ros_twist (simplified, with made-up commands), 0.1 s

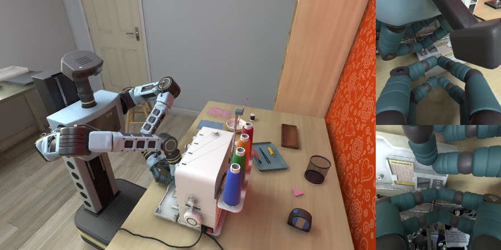R 578 -36 33, 33 9 -94, -25 97 0, 0, tips 19 -6 109, 19 6 109, -19 5 108, -19 -5 108. L 499 -53 31, 83 -31 -47, -35 -94 0, 0, tips 19 5 130, 19 -8 130, -19 -7 130, -19 6 130. Base. Camera 878 -596 743, -39 74 -55, 90 45 -3

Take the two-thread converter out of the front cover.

right_twist: {linear: {x: -0.001, y: -0.002, z: 0.061}, angular: {x: 0.00, y: 0.00, z: 0.00}}
right_gripper: {position: 0.000}
right_thumb: {thumb_x: 0.000, thumb_y: 0.010, thumb_z: -0.001}
right_index: {index_x: 0.000, index_y: -0.010, index_z: -0.010}
right_middle: {middle_x: 0.000, middle_y: -0.011, middle_z: -0.011}
right_ring: {ring_x: 0.000, ring_y: 0.011, ring_z: -0.011}
left_twist: {linear: {x: 0.000, y: 0.000, z: 0.000}, angular: {x: 0.00, y: 0.00, z: 0.00}}
left_gripper: {position: 0.000}
left_thumb: {thumb_x: 0.000, thumb_y: 0.000, thumb_z: 0.000}
left_index: {index_x: 0.000, index_y: 0.000, index_z: 0.000}
left_middle: {middle_x: 0.000, middle_y: 0.000, middle_z: 0.000}
left_ring: {ring_x: 0.000, ring_y: 0.000, ring_z: 0.000}
cmd_vel: {linear: {x: 0.000, y: 0.000}, angular: {z: 0.00}}
